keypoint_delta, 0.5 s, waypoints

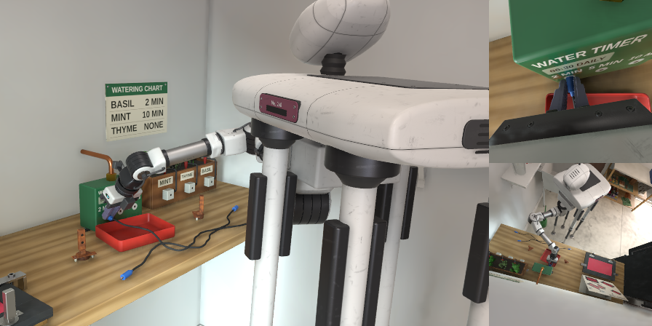R -390 498 1330, -50 79 35, 58 1 81, 14. Base. Camera 554, 1 23 97, 100 -5 0

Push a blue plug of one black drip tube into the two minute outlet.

R501500499491500485512500514 B500500500
